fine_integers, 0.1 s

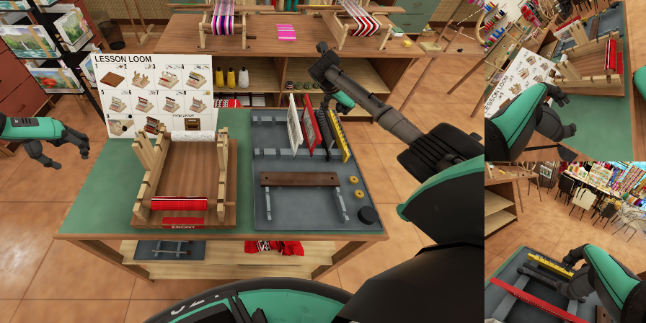R 534 -528 962, 27 -9 -96, -34 -94 0, 28, tips 15 25 124, 24 69 125, 6 68 125, -10 40 67, -21 39 60. L 543 255 1007, 0 0 -100, -32 95 0, 44, tips 15 -17 124, 24 -76 125, 6 -77 125, -10 -40 66, -21 -39 60. Base. Head -20 51. Camera 81 -27 1427, 58 -22 -79, -35 -94 1
53434,-52798,96164,30196,-5275,4369,2795,1523,2550,12406,2350,6853,12514,635,6837,12498,-996,4008,6652,-2093,3879,5962,54326,25544,100677,-5109,30997,37,4448,1520,-1700,12397,2375,-7617,12506,602,-7680,12480,-997,-3987,6568,-2147,-3901,6002,0,0,0,-3542,8857

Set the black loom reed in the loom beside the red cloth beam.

53738,-53235,95230,30094,-5379,4500,2818,1512,2559,12406,2348,6858,12512,637,6859,12478,-1003,4005,6663,-2064,3881,5962,54287,25547,100690,-5107,31001,26,4477,1533,-1667,12401,2373,-7637,12509,599,-7700,12485,-1000,-3989,6564,-2125,-3901,6020,-2,-7,0,-3529,8851
